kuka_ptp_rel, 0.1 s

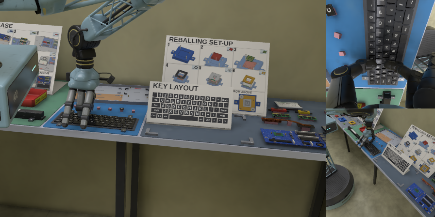R joints -15 74 62 122 91 -59 57, 283 477 14, 0 -2 -100, -26 -97 2, 17, tips 0 -22 158, 30 124 157, 0 18 160, -30 126 156. Torso joints 537. Camera 330 -729 501, 18 92 -35, 98 -17 6

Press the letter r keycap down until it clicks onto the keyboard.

PTP_REL {A1 0.06, A2 -0.09, A3 -0.23, A4 0.51, A5 -0.12, A6 -0.01, A7 0.35}
GRIP(15.5)
